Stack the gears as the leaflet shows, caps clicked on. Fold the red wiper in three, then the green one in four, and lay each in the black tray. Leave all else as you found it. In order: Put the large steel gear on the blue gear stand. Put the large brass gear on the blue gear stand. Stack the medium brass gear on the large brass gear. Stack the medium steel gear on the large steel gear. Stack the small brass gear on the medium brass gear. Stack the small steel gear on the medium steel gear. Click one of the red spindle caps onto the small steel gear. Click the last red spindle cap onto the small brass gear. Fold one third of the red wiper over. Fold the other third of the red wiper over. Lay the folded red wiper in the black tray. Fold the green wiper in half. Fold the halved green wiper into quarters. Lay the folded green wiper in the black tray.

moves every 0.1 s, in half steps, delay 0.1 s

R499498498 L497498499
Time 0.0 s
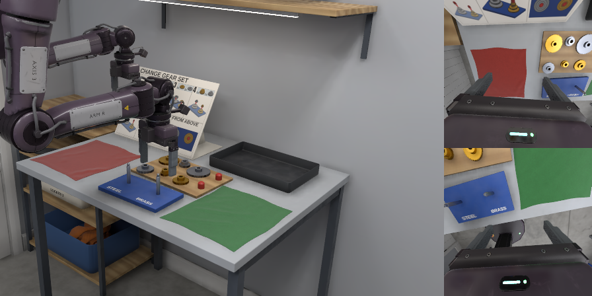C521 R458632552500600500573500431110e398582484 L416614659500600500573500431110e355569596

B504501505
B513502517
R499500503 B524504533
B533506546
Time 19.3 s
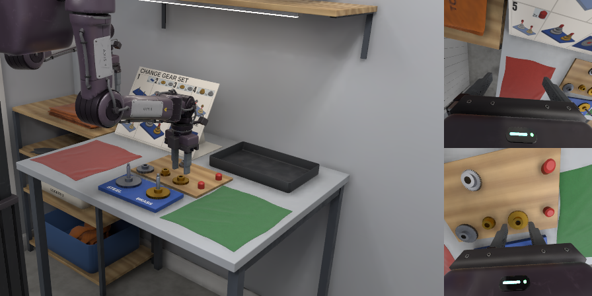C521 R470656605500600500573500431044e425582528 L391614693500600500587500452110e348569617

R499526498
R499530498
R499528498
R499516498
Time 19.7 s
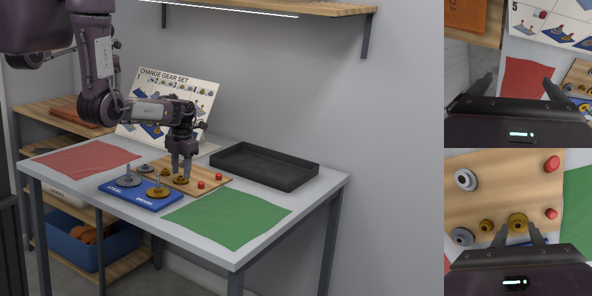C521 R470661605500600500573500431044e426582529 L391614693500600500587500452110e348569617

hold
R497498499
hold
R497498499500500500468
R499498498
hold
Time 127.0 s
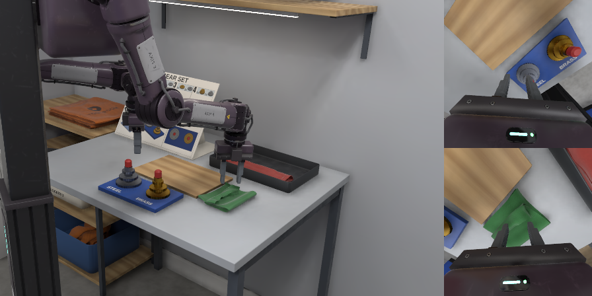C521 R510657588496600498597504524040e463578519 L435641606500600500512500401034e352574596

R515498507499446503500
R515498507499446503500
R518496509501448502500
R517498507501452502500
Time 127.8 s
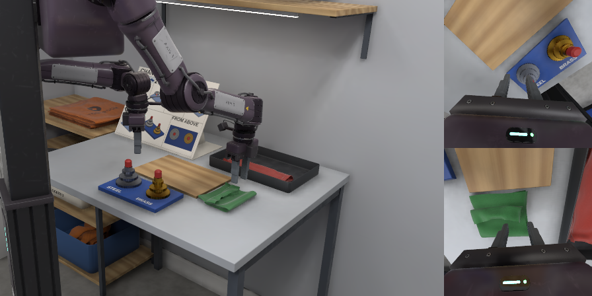C521 R517656592497600495560506580040e476570525 L435641606500600500512500401034e352574596

hold
hold
R497504484502500499524
R495512466504500499500
R492522441505502496500
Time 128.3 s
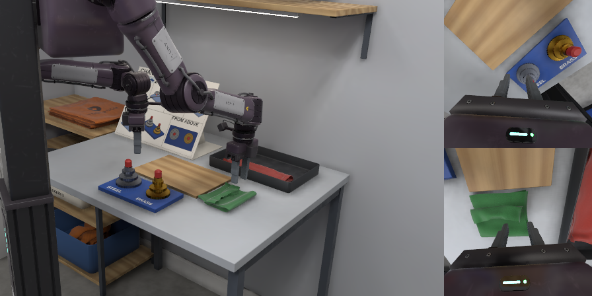C521 R516657591497600495560506580040e476571524 L435641606500600500512500401034e352574596

R491528425507502495500
R488532436505500496500
R488530464503500497500
R484524491
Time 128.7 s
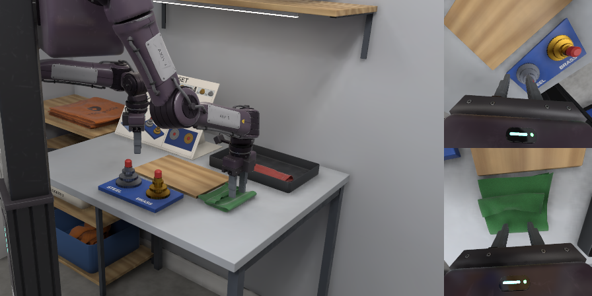C521 R514664576500600499561501579042e472576508 L435641606500600500512500401034e352574596

R480518509
R476510517
R474502517
R474494517
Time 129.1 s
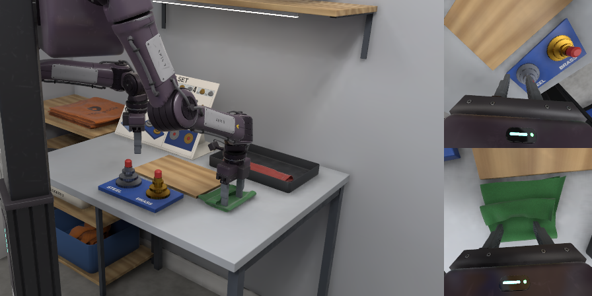C521 R511667578500600499561500579064e471576509 L435641606500600500512500401034e352574596

R472490518
R472490518
R473492520
R473496520
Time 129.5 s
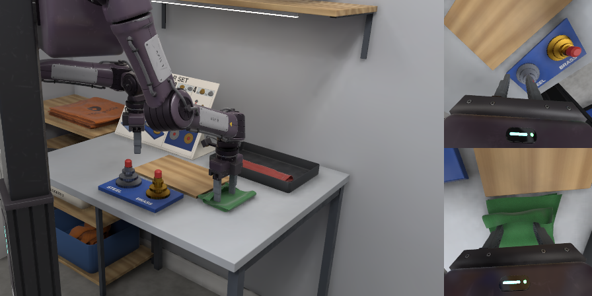C521 R505666582500600500561500579064e469577510 L435641606500600500512500401034e352574596

R472498518
R477490521
R488478521
R507462521e492500520
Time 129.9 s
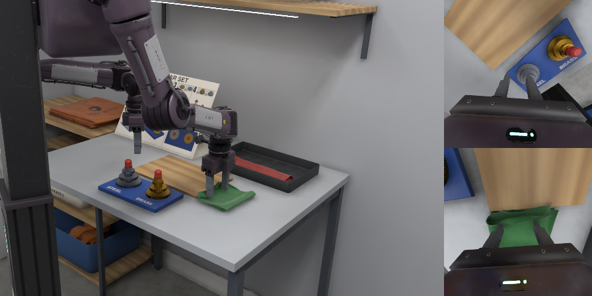C521 R500665587500600499561500579064e467578513 L435641606500600500512500401034e352574596

R529452522499500503500
R555466519495500504500
R577484515493500505500
R567494511495500504500
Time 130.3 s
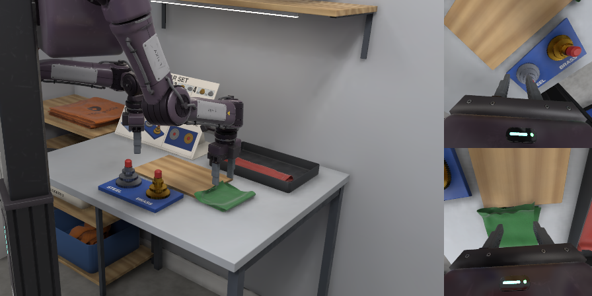C521 R506657592499600498561502579064e468576519 L435641606500600500512500401034e352574596

R542496506497500503500
R517498500
R504496499
hold
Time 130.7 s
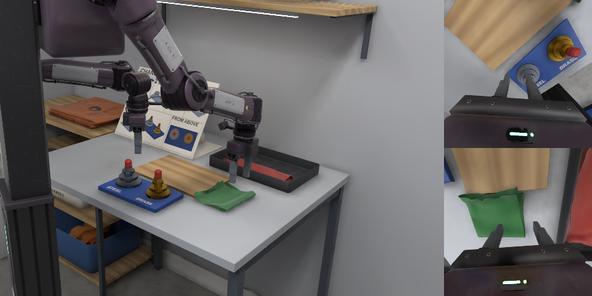C521 R517656594496600495561507579064e476570527 L435641606500600500512500401034e352574596

hold
R499514498500502500476
R497530499
R496542499502504499500
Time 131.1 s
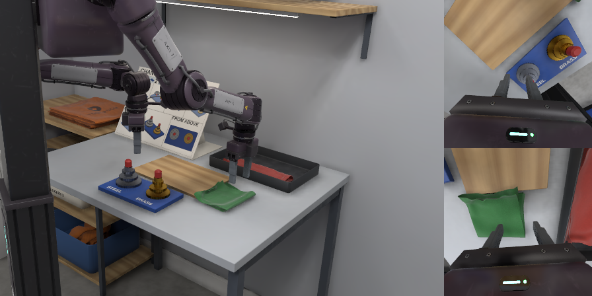C521 R517659594496600495562507579064e477569529 L435641606500600500512500401034e352574596

R494548500502504499500
R496540499
R497526499
R499512498499502498500
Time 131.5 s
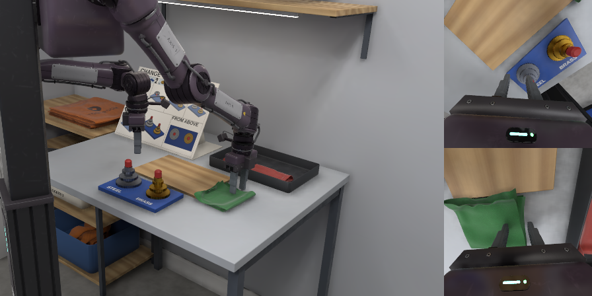C521 R516667594496600495563506577040e478566533 L435641606500600500512500401034e352574596

R499506496
R499506496500500500500
hold
R498506494500500500460
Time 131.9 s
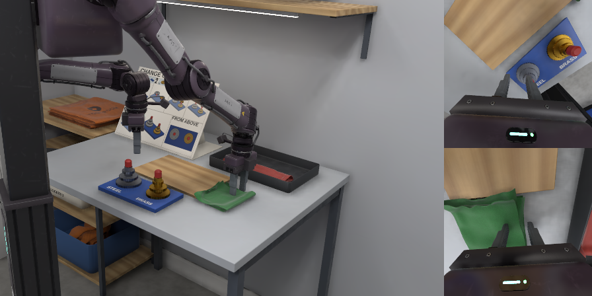C521 R516668594496600495563506577040e478565534 L435641606500600500512500401034e352574596

R492506490
R488506483
R481506477
R481506475
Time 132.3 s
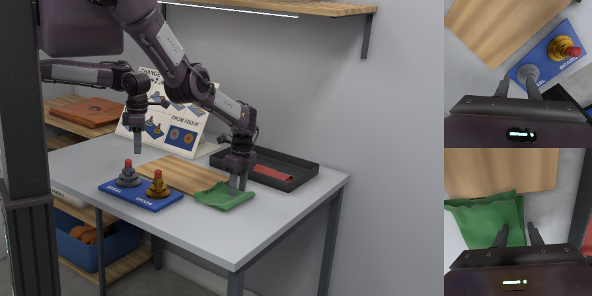C521 R516668594497600495563506577040e477567532 L435641606500600500512500401034e352574596

R487506481
R492508488
R495508491
hold
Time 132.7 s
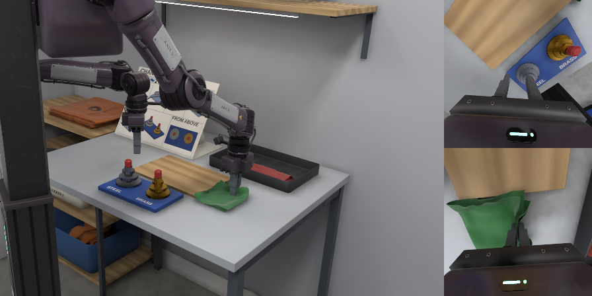C521 R513668591497600495563506577004e476570528 L435641606500600500512500401034e352574596

hold
hold
R495498491
R492488490
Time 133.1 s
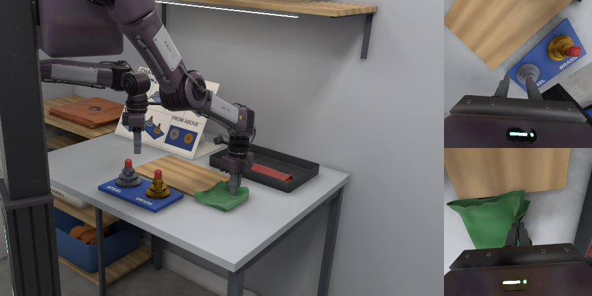C521 R513668591497600495563506577004e475570527 L435641606500600500512500401034e352574596

R493468492
R493454492
R495460491
R496474495
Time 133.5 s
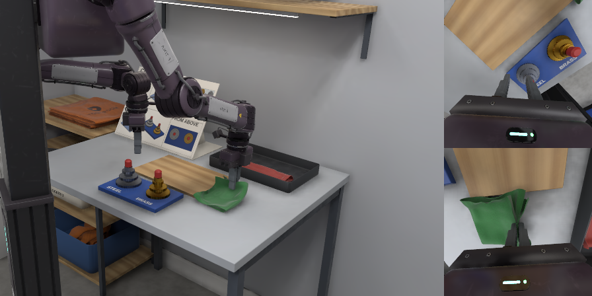C521 R512661589497600495563506577004e473573523 L435641606500600500512500401034e352574596

R499488498
hold
R499498498
hold
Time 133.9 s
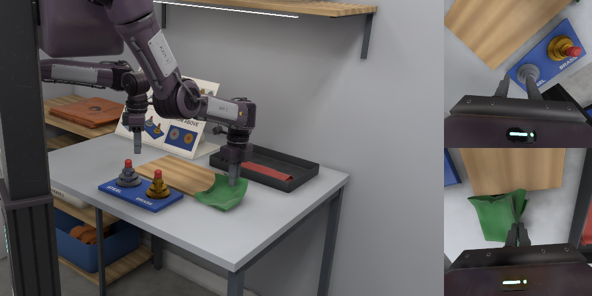C521 R512659589496600495563506577004e472574522 L435641606500600500512500401034e352574596

hold
hold
hold
R500486489503500497500
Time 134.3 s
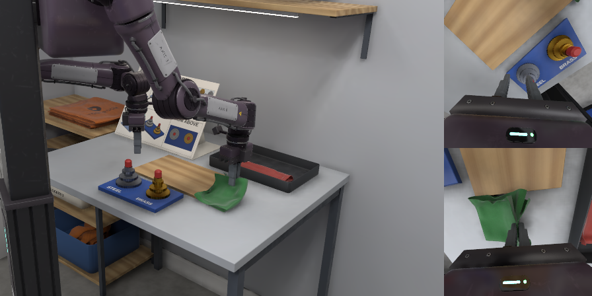C521 R512659589496600495563506577004e472574521 L435641606500600500512500401034e352574596

R501470478507502491500
R500448468512512487500
R500428464516522484500
R503424473514536487500
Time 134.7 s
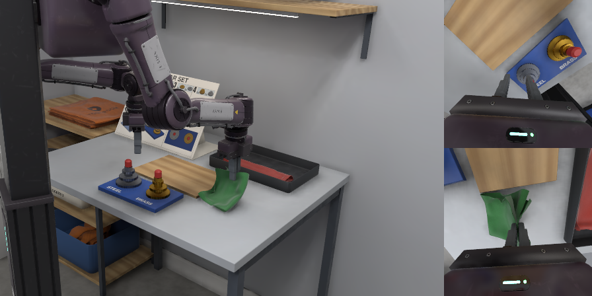C521 R512648583506600503570493571004e464579509 L435641606500600500512500401034e352574596

R504434488510548492500
R507448502509554495500
R512460504508556497500
R516472503507554502500
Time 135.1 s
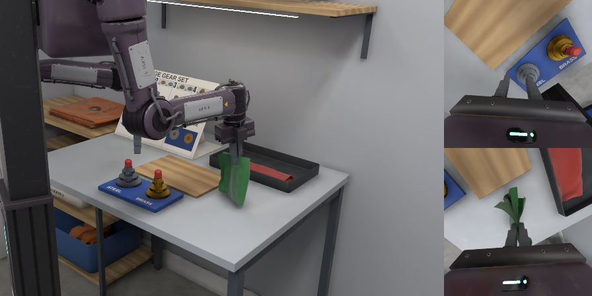C521 R514637582512599507589486543004e458581507 L435641606500600500512500401034e352574596

R520482502507554502500
R522488501507554502500
R522488503508554504500
R522490503508554504500
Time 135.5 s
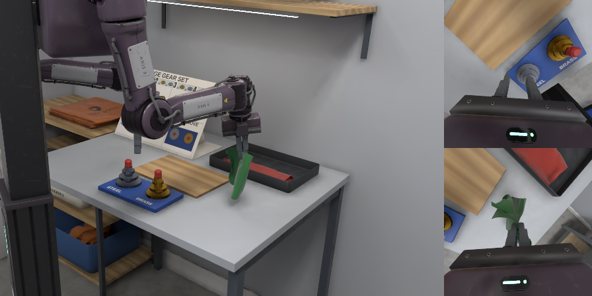C521 R519633583513599507599488497004e457581510 L435641606500600500512500401034e352574596

R523490505507554502500
R524492502507554502500
R524492502508554504500
R524490502508554504500
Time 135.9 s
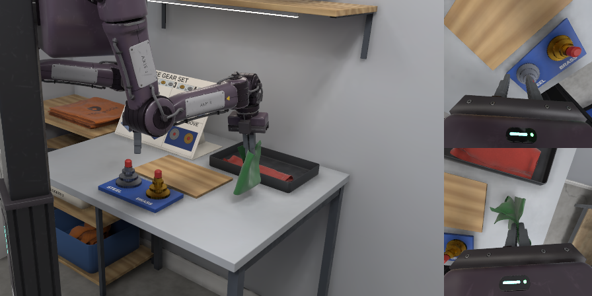C521 R524631584513599507592491461004e458580511 L435641606500600500512500401034e352574596

R522490503508554504500
R522490503508554504500
R522490503508554504500
R522490503507554502500
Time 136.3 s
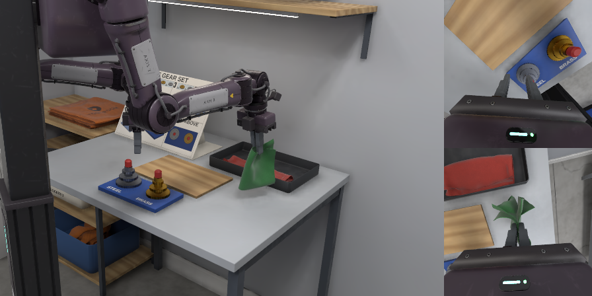C521 R530629585513599508564498423004e460579515 L435641606500600500512500401034e352574596

R522492503505552502500
R520492502505546502500
R515494501505536502500
R506494500503518501500
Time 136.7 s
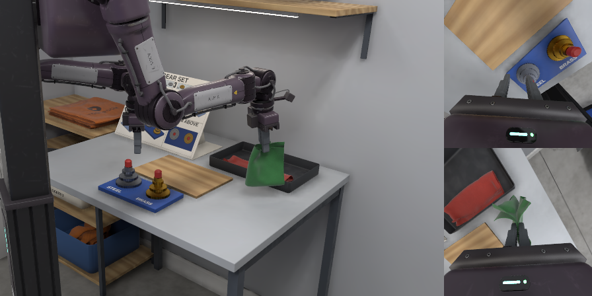C521 R534628585513599507537502407004e462578518 L435641606500600500512500401034e352574596

hold
hold
R499500498502502499500
hold
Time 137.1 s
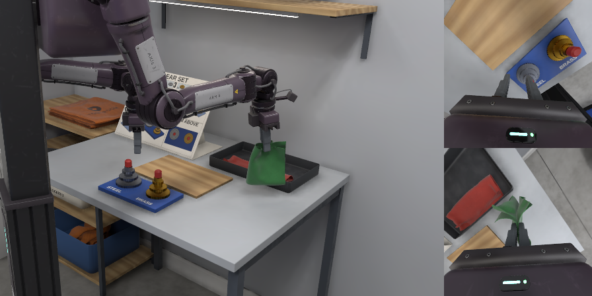C521 R535627586513599507532502405004e463578518 L435641606500600500512500401034e352574596

R499498498500500500500
hold
hold
hold
hold
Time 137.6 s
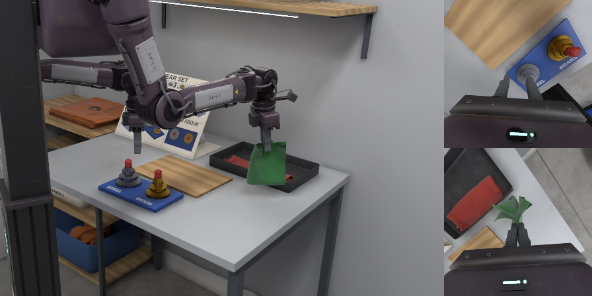C521 R535627586513599507532503405004e463578518 L435641606500600500512500401034e352574596

hold
hold
hold
B502499504
B505498515
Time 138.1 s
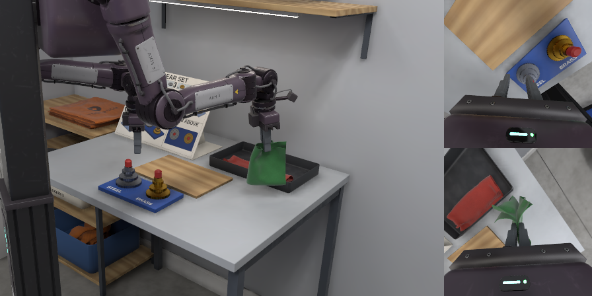C521 R535627586513599507532503405004e463578519 L435641606500600500512500401034e352574596

B509496529
R500500500 B514494542
B519493552
B522492561
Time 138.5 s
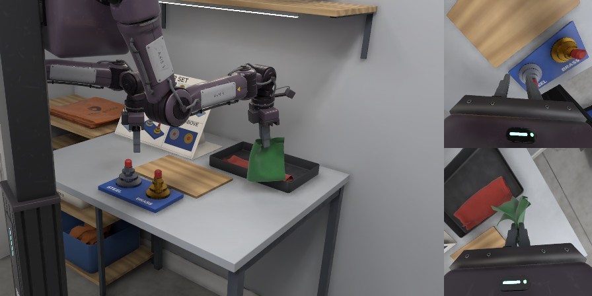C521 R535627600513599509542503409004e472578528 L433641610500600500522500402034e353574591

B523492567
B524491572
B525491572
B524491571
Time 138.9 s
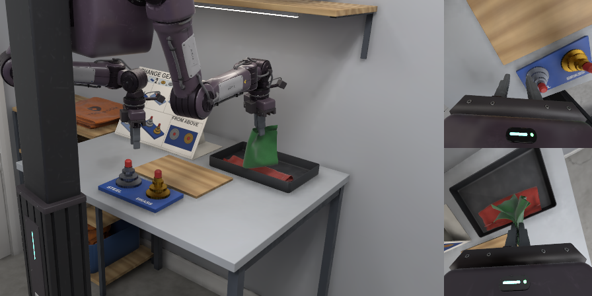C521 R532628626511599511557503418004e482578541 L431641617500600500539500408034e354574584

B522492566
B520493559
B518494551
B514495540
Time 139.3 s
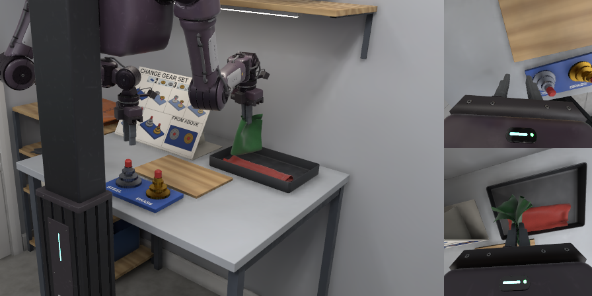C521 R523628653508599512573503431004e491578560 L425641624500600500557500418034e356574576

B509496527
B504498513
hold
hold
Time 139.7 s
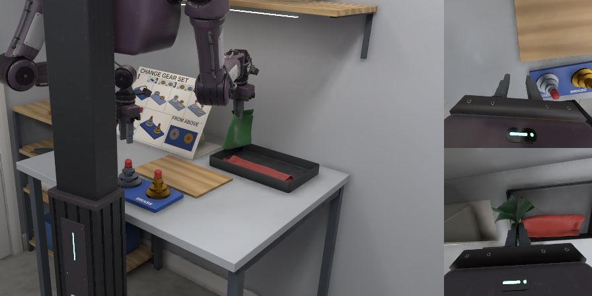C521 R517628665507599513579502438004e493578568 L422641627500600500565500424034e358574573

hold
hold
hold
hold
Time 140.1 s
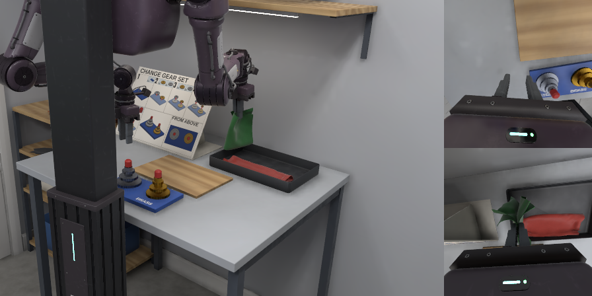C521 R517627664507599513579503438004e493578569 L422641627500600500564500423034e358574573

hold
hold
hold
hold
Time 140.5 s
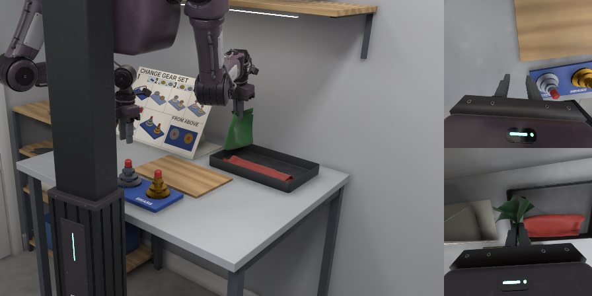C521 R517627665507599513579503438004e493578569 L422641627500600500564500423034e358574573

hold
hold
hold
hold
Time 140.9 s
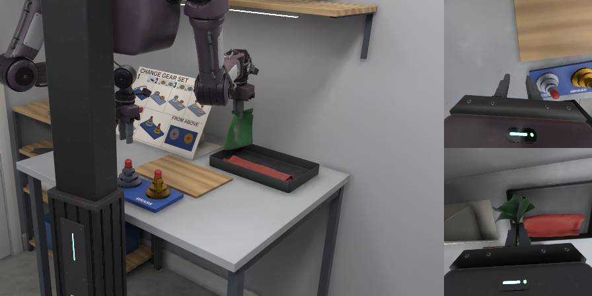C521 R517628664507599513579503438004e493578569 L422641627500600500564500423034e358574573

hold
hold
R508498497496500501500
R518498498493500505500
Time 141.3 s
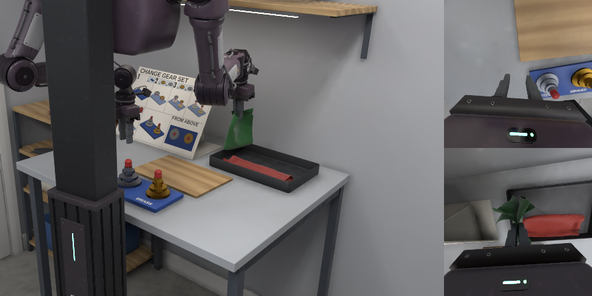C521 R517627664507599513579503438004e493578569 L422641627500600500564500424034e358574573

R534500501487498506500
R543500502484498508500
R536498500487498506500
R523498498491500505500
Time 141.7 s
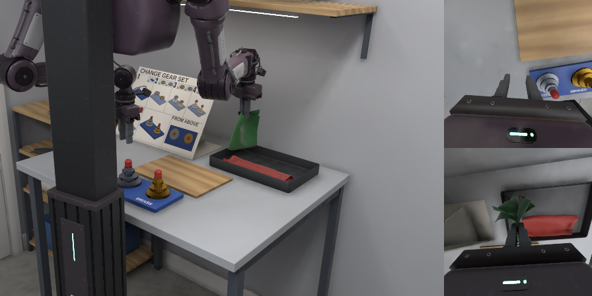C521 R525628665502600503579500438004e496574577 L422641627500600500564500424034e358574573

R509498497
hold
hold
hold
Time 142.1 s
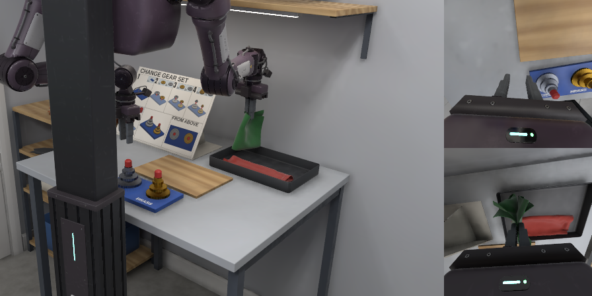C521 R527628665500600500579500438004e497573579 L422641627500600500564500423034e358574573

hold
hold
hold
hold
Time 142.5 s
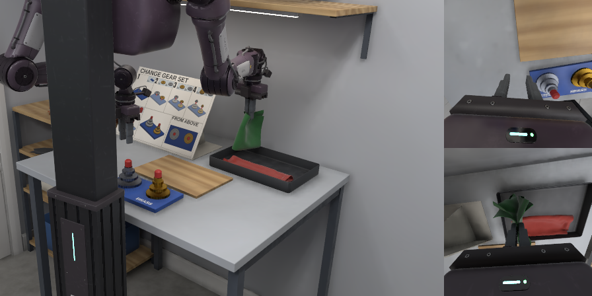C521 R527628665500600500579500438004e497573579 L422641627500600500564500424034e358574573

hold
hold
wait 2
R499502498
R499514498
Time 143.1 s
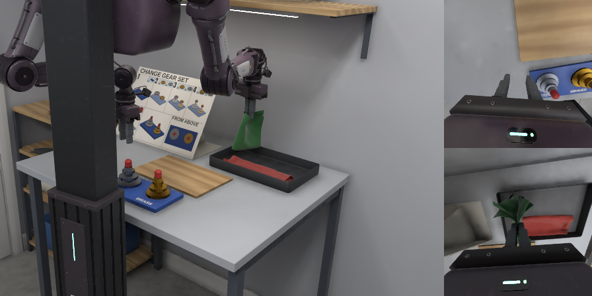C521 R527628665500600500579500438004e497573579 L422641627500600500564500423034e358574573

R501530497
R507552495501498502500
R513566489503498503500
R526558478506500506500
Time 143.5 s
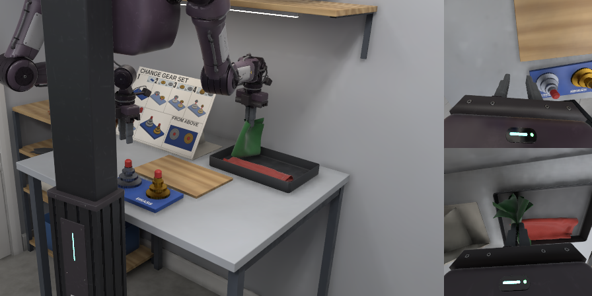C521 R528637664499600500579501439004e497572579 L422641627500600500564500424034e358574573

R539544467507500508500
R546536463508500510500
R546536463510500509500
R544536463510500509500
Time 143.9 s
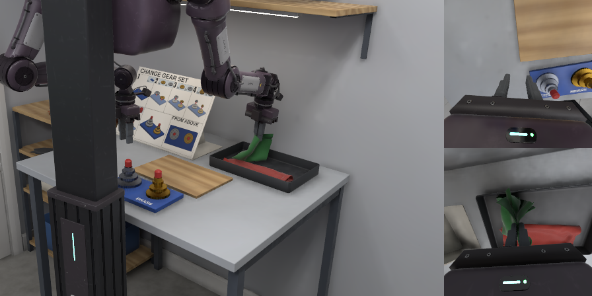C521 R537647658492600506578510439004e498573577 L422641627500600500564500423034e358574573

R544536461508500510500
R546536463508498512500
R546536463508498512500
R545534465510500509500
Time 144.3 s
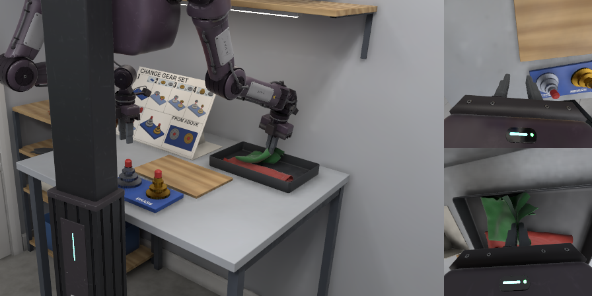C521 R547656650484598512578520440004e501573576 L422641627500600500564500423034e358574573

R543534464510500509500
R534526471507500508500
R524516479504500505500
R511506488
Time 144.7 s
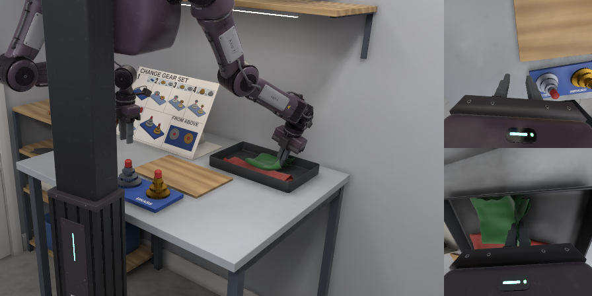C521 R556663643477596518576529441004e510570577 L422641627500600500564500424034e358574573

R501500496
hold
hold
hold
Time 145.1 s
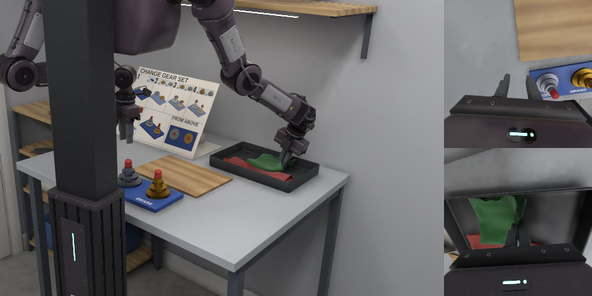C521 R556664642477596518576529442004e512570577 L422641627500600500564500424034e358574573

hold
R499498496
hold
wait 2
R501496497501500502540
